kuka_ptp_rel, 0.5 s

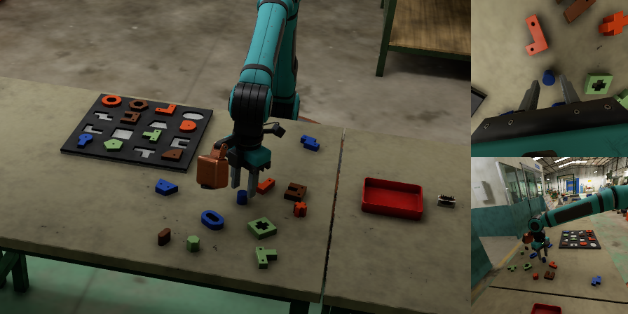R joints 6 20 85 0 75 35, 847 -85 44, 0 0 -100, 65 76 0, 40. Camera 2238 -70 1040, -84 -2 -55, -7 100 6

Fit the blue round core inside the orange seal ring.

PTP_REL {A1 -0.06, A2 0.20, A3 0.79, A4 0.00, A5 -0.99, A6 0.07}
